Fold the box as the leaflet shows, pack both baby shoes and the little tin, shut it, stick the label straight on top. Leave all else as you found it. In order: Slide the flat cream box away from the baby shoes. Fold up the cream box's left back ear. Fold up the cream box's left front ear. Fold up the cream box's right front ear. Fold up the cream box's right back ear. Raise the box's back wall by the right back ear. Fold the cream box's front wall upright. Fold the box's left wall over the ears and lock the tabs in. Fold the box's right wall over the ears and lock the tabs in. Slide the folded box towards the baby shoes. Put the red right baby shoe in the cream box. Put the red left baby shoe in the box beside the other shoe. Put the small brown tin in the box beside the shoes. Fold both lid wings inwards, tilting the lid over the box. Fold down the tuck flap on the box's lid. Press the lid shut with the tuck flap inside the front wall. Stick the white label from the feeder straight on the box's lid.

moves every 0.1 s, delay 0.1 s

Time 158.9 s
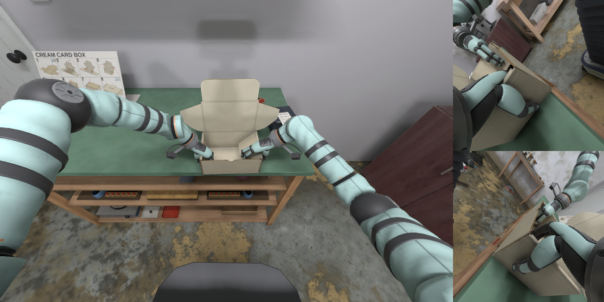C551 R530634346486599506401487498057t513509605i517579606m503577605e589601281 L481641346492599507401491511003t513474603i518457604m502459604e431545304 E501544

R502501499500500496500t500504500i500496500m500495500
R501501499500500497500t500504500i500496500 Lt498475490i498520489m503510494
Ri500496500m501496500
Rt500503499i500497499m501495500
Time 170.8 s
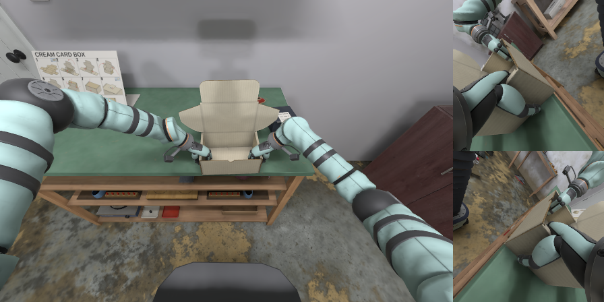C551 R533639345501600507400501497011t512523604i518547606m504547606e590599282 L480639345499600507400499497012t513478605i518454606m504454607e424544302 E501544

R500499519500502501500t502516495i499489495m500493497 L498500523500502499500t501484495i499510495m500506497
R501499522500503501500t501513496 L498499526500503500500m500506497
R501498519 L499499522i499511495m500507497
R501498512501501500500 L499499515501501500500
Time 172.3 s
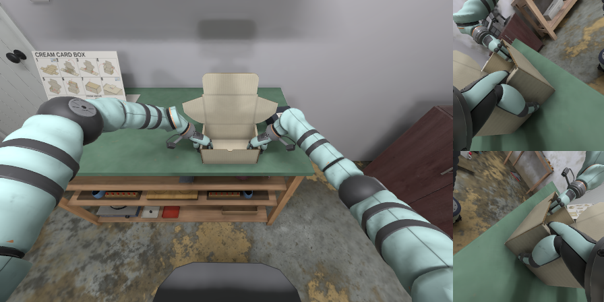C551 R533639357500600507400500500008t513527604i518548605m503548606e582594288 L479639359500600507400500501008t513474604i518453605m504453606e432553304 E501544

Rt500493500i500509499m500510499 Lt500507500i500491500m500491499
Rt500487501i500514500m500515500 Lt500512501i500486500m500488499
Rt500483501i500518500m501514500 Lt500516501i500482500m500485500
Rt500481501i500519501m500518500 Lt500518501i500481500m500484501
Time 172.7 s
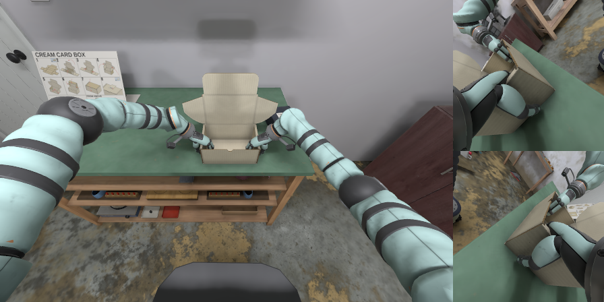C551 R533639357500600507400500501023t512521604i518555605m503556605e582594289 L479639359500600507400500501022t513480604i518445605m504446605e432553304 E501544

Rt500482500i500518500m500517500 Lt500519500i500482500m500483501
Rt500489500m500513500 Lt500512500m500485500
Rt500496500i500506500 Lt500505499m500490499
Lt500499499
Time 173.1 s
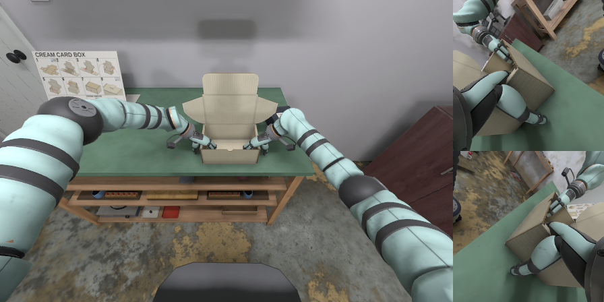C551 R533639357500600507400500501065t512500605i518577605m503576605e582594289 L479639359500600507400500501064t513501605i518423606m503426606e432553304 E501544

Li500499500
Lt500499500
R500496499 L499496499
R500489499 L499489499
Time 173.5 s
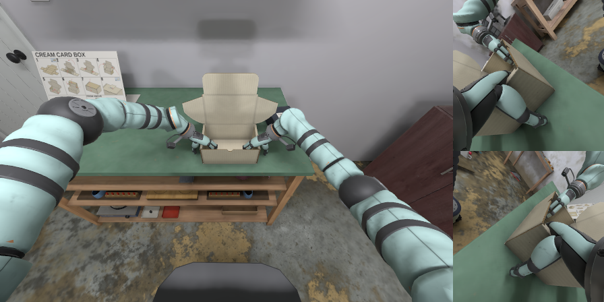C551 R533639357500600507400500501067t512500605i518579606m503579605e582594288 L479639359500600507400500501067t513500604i518421606m503421605e432553304 E501544

R500479498 L500479499
R499467498 L500466499
R500459498500501500500 L500458498
R501455498 L499455498
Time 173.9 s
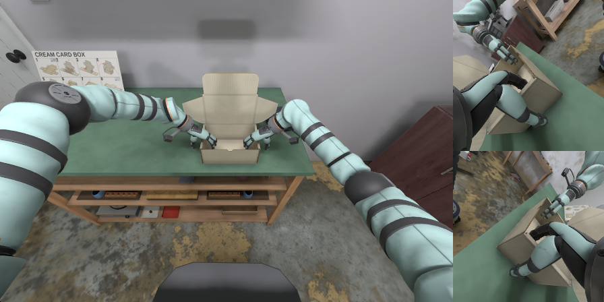C551 R533628357500600507400500501067t512500605i518579606m503579605e585591289 L479628359500600507400500501067t513500604i518421606m503421605e430546304 E501544

R504456499500502501500 L496457498500498500500
R511462500499508503500 L488462498499492498500
R519468500499513504500 L481468499499487496500
R523475500500515505500 L477475499500484495500
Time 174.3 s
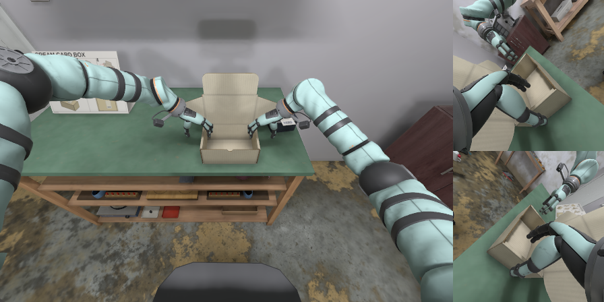C551 R537611357498600507401497510067t512500605i518579606m503579605e590584291 L475611359502600507400502493067t513500604i518421606m503421605e425532300 E501544

R525481500500517506500 L474480499500483494500
R526482500500518506500 L474482499499483494500
R526483500499517505500e517502488 L474483499499483494500
R526483500499517505500e516501488 L474483499499483495500
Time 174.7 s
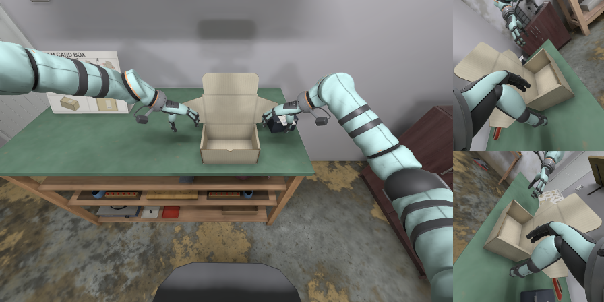C551 R548602358492599508407489535067t512500605i518579606m503579605e601583286 L465602359509599508406511467067t513500604i518421606m503421605e414525294 E501544

R524484500500516505500 L476483499499484495500
R520486499500513505500 L480486499500486496500
R514489499500510504500 L485490499500490497500
R507494500 L492494499500495498500
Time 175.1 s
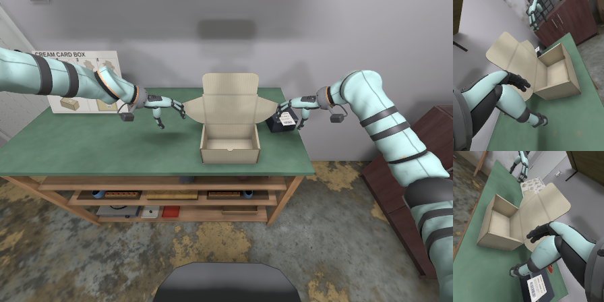C551 R558596358486599510418483555067t512500605i518579606m503579605e609583280 L455596359514599510417517447067t513500604i518421606m503421605e405520287 E501544

R502498500500502500500
hold
hold
hold
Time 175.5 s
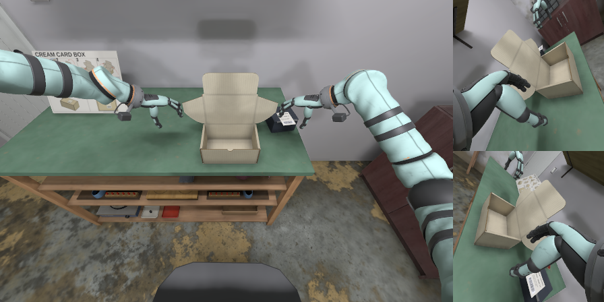C551 R559596358486598510420482558067t512500605i518579606m503579605e610583279 L454596359515598510419518444067t513500604i518421606m503421605e403520285 E501544

hold
R500498497
hold
hold
L493499495501497500500
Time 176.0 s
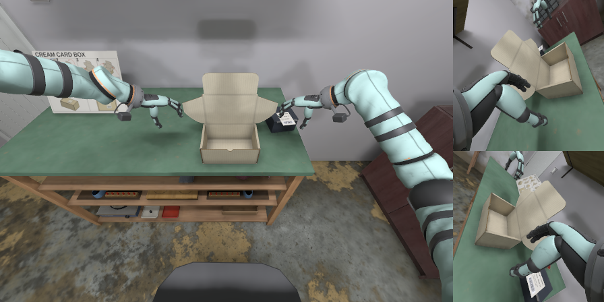C551 R559595358486598510420482558067t512500605i518579606m503579605e610583279 L454596359515598510419518444067t513500604i518421606m503421605e403520285 E501544

L484498490502494499500
L472498483504490498500
R500498498 L462498478505486497500
L458498476506484497500
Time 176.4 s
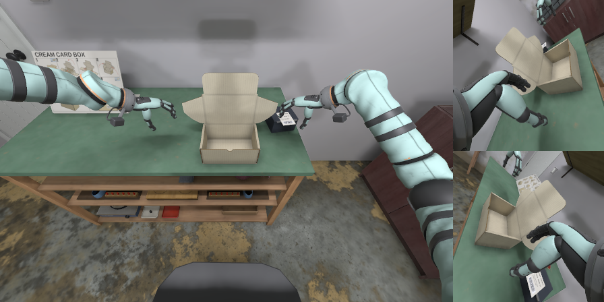C551 R559596358486598510420482558067t512500605i518579606m503579605e610583279 L447596355515598515424521438067t513500604i518421606m503421605e396519279 E501544

L457498475506484497500
L456498475506484497500
L457498476507484497500
L458499476507484497500
